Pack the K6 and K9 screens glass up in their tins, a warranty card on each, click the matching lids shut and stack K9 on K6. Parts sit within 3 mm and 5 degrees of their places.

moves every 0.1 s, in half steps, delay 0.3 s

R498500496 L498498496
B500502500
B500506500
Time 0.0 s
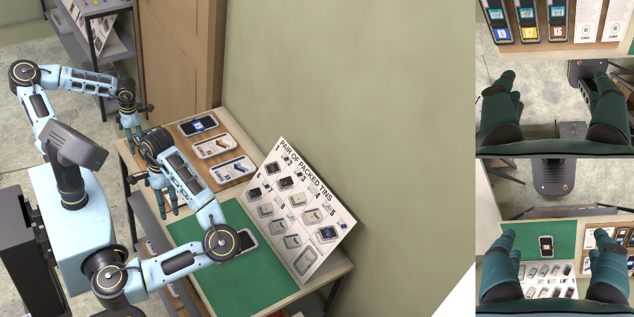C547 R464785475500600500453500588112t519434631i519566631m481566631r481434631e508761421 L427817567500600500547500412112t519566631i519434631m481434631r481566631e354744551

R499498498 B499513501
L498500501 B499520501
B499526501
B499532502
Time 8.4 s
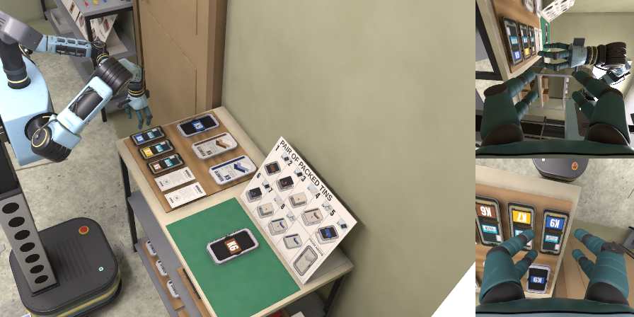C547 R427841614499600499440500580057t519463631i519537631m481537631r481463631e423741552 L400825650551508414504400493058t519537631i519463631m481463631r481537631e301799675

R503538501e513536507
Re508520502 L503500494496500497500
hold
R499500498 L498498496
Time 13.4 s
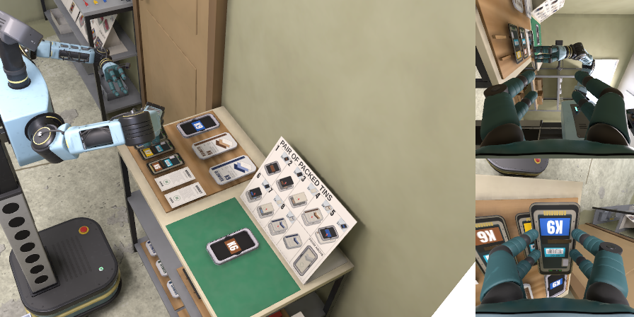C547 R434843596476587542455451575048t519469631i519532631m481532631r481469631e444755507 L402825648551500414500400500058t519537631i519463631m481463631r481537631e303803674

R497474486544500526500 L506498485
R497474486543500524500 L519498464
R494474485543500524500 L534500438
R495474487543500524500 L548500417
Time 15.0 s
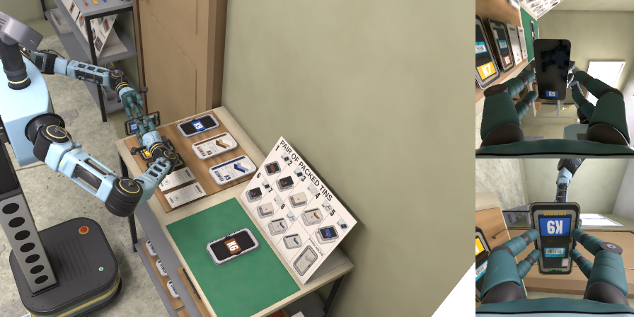C547 R432825590449503586498400503048t519469631i519532631m481532631r481469631e436791478 L427825607551500414500400500058t519537631i519463631m481463631r481537631e324816667

hold
hold
hold
hold
hold
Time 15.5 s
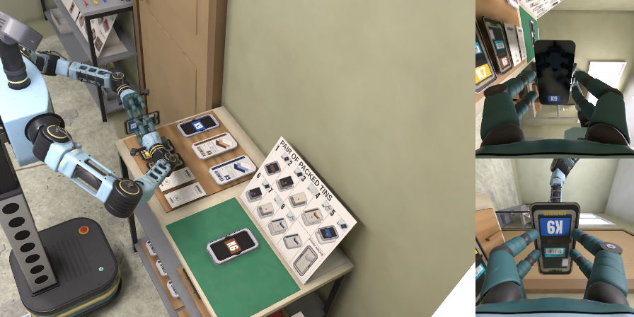C547 R432825590449500586499400500048t519469631i519532631m481532631r481469631e435792478 L428825606551500414500400500058t519537631i519463631m481463631r481537631e325816667

hold
R496500502
L496500502
hold
R496498500
hold
R497498499
hold
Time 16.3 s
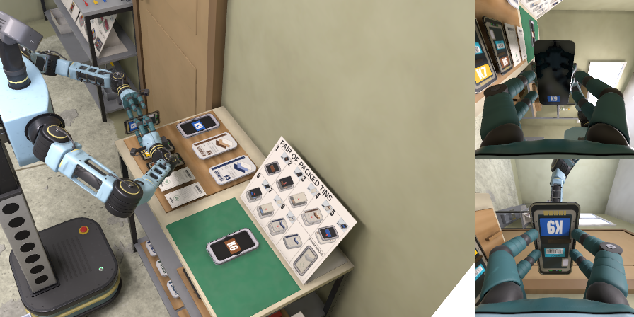C547 R431825591449500586499400500048t519469631i519532631m481532631r481469631e435792478 L428825606551500414500400500058t519537631i519463631m481463631r481537631e324816667

B501498499
B503491495
B507481489
B510471483
L506500490 B513461478
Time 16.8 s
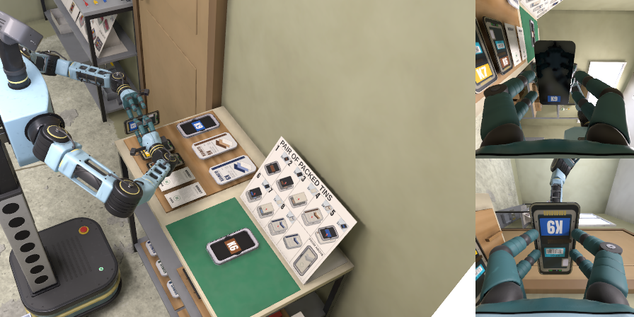C547 R432825590449500586499400500048t519469631i519532631m481532631r481469631e436792477 L428825606551500414500400500058t519537631i519463631m481463631r481537631e326816666

B516453474
B519446470
B520440466
B521436464
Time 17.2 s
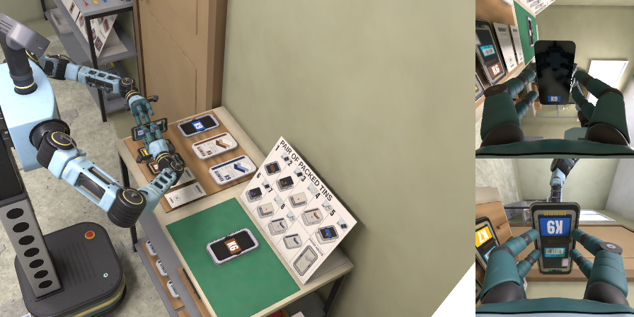C547 R444825576454500589499400500048t519469631i519532631m481532631r481469631e443792460 L441825592546500411500400500058t519537631i519463631m481463631r481537631e345817656

B521434462
B522433462
B521434463
B521437465
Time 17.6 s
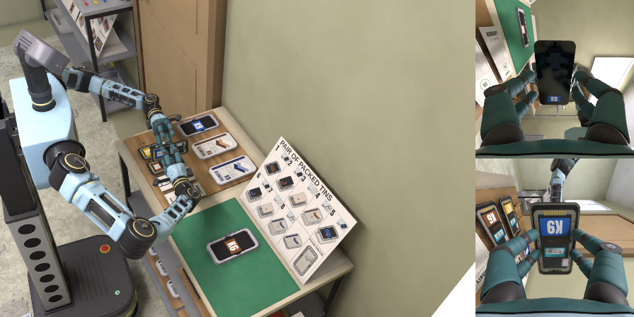C547 R466825547463500593499400500048t519469631i519532631m481532631r481469631e454792431 L465825563537500407500400500058t519537631i519463631m481463631r481537631e376817636

B519441467
B518447470
B515455474
B513463479
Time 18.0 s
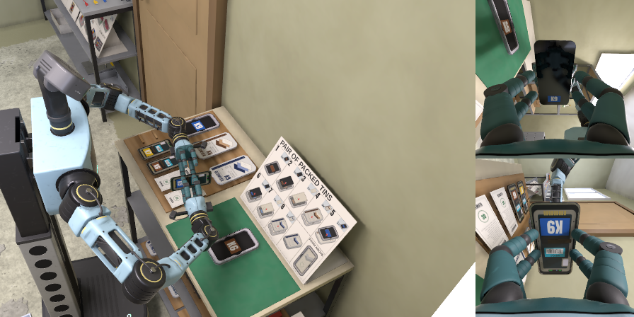C547 R485825513473500596500400500048t519469631i519532631m481532631r481469631e461792400 L486825529527500404500400500058t519537631i519463631m481463631r481537631e405816612

B509472484
B506483490
B503493495
hold
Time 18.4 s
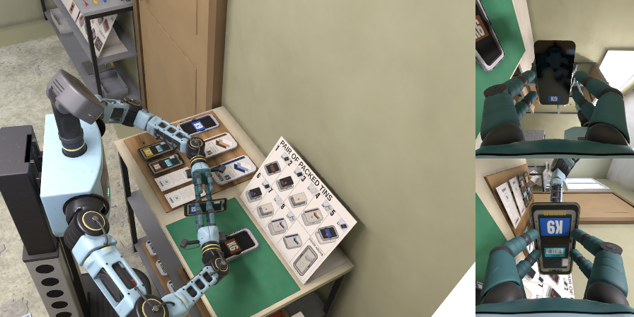C547 R496825490480500598500400500048t519469631i519532631m481532631r481469631e464792381 L498825505520500402500400500058t519537631i519463631m481463631r481537631e421816596

hold
hold
hold
hold
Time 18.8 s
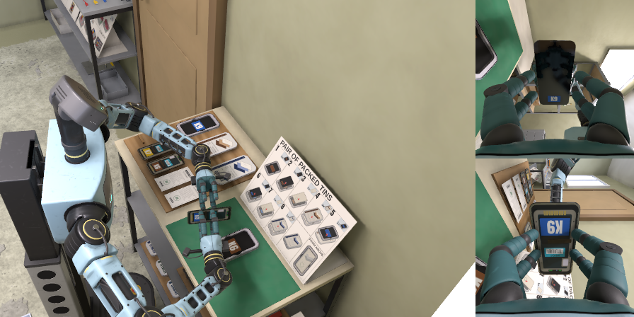C547 R498825486481500598499400500048t519469631i519532631m481532631r481469631e464792379 L500825502519500402500400500058t519537631i519463631m481463631r481537631e423816594

hold
hold
hold
L504500482
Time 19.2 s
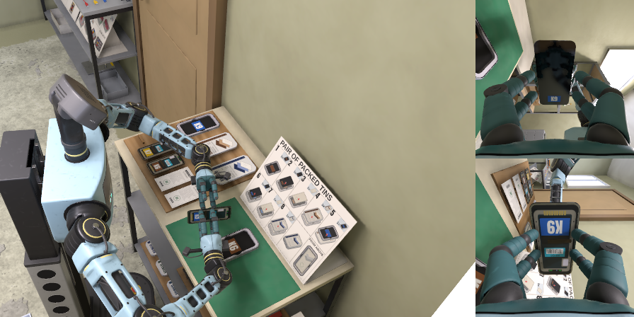C547 R498825486481500598500400500048t519469631i519532631m481532631r481469631e464792379 L500825502519500402500400500058t519537631i519463631m481463631r481537631e423817594

L508500464
L511500453
L508500457
L504498470
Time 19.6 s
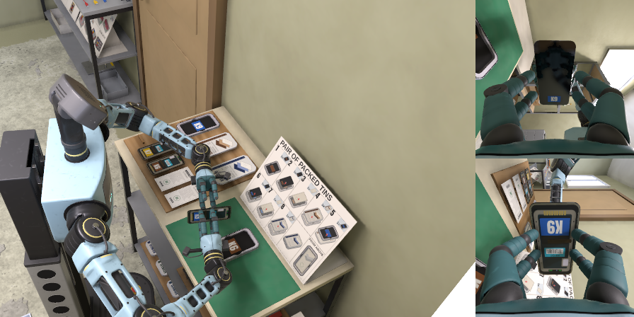C547 R498825486481500598499400500048t519469631i519532631m481532631r481469631e464792379 L500825501519500402500400500058t519537631i519463631m481463631r481537631e425817593

L500498484
hold
hold
hold
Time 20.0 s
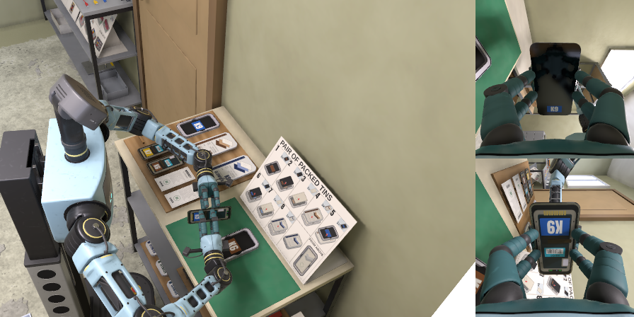C547 R498825486481500598499400500048t519469631i519532631m481532631r481469631e464792379 L502825494519500402500400500058t519537631i519463631m481463631r481537631e427818590

Lt500495500i500505500m500505500r500495500
hold
Lt500495500
Lt500495500i500505500m500505500r500495500
Lt500495500i500505500m500505500r500495500
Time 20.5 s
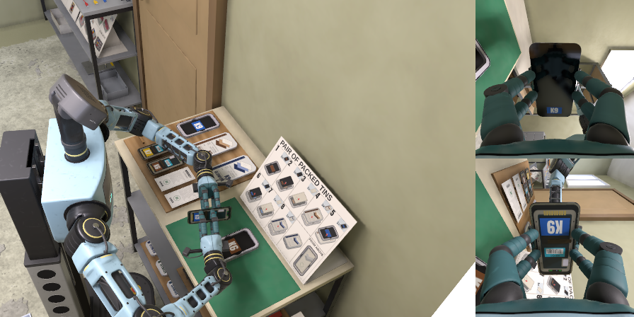C547 R498825486481500598500400500048t519469631i519532631m481532631r481469631e464792379 L502825494519500402500400500053t519535631i519465631m481465631r481535631e427818590

Lt500499500i500500501m500505500r500495500
Li500502500m500502500r500499500
Lt500493499i500510499m500510499r500491499
Lt500488497i500519496m500518496r500483496
Lt500484496i500524494m500524494r500477494
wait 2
Rt500508499i500487498m500487498r500512498
Rt500503499i500494499m500494499r500505499
Rt500497500i500502500m500502500r500497500
Rt500494500i500505500m500505500r500494500
Rt500494500i500506500m500506500r500494500
Rt500495500i500506500m500507500r500493500
Ri500505500m500506500
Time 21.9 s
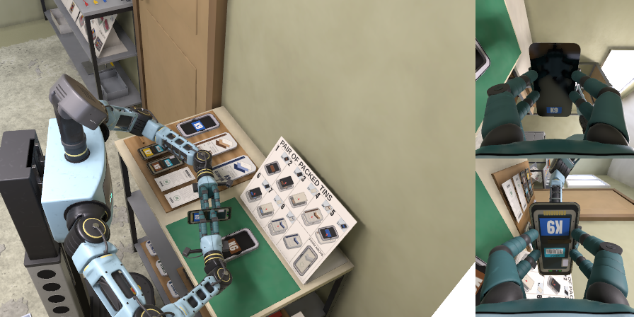C547 R498825486481500598500400500048t519468631i519532631m481532631r481468631e464792379 L502825494519500402500400500050t519532631i519467631m481467631r481532631e428818590

Rt500500501i500504500m500505500r500495500
Rt500501500
R498500501m500501500
R497498499t500503500i500496500m500495500r500504500
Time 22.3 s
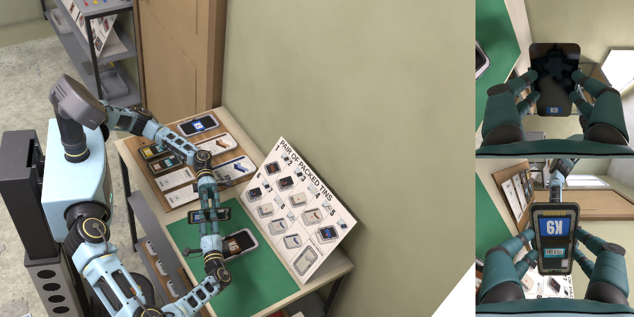C547 R498825486481500598499400500059t519462631i519538631m481538631r481463631e464792379 L502825494519500402500400500050t519532631i519467631m481467631r481532631e428818590

R498498496t500506500i500489500m500489500r500511500
R499498487 L495500516504498500500
R503498473t500505499i500490499m500490499r500510499 L492504548514496504500
R506500460t500496500i500505500m500504500r500496500 L487510585523494508500
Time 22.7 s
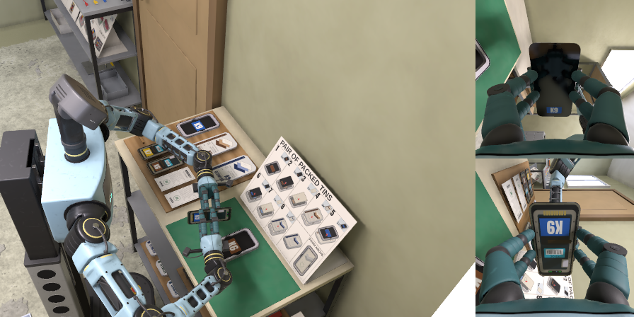C547 R498825486481500598499400500057t519464631i519537631m481537631r481463631e464792379 L502825494519500402500400500050t519532631i519467631m481467631r481532631e428818590

R506500458i500507500 L483514614532494512500
R503500464 L481518631537494514500
R502498478 L478518640541494516500
Rm500502500r500498500 L479518641541494516500
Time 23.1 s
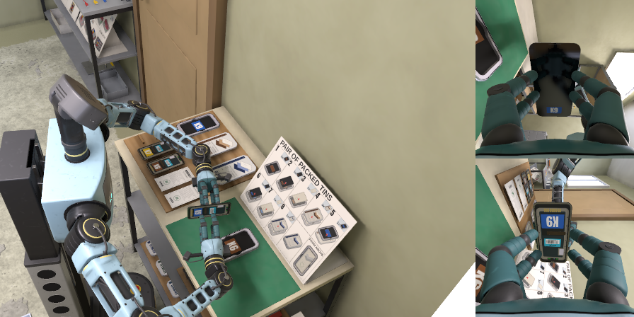C547 R499825480481500598499400500052t519465631i519533631m481533631r481467631e462791377 L501827504521511403504401489049t519532631i519467631m481467631r481532631e423812597

L480518643541494516500
L480518643543492515500
L480518643543492515500
L479518641543492515500
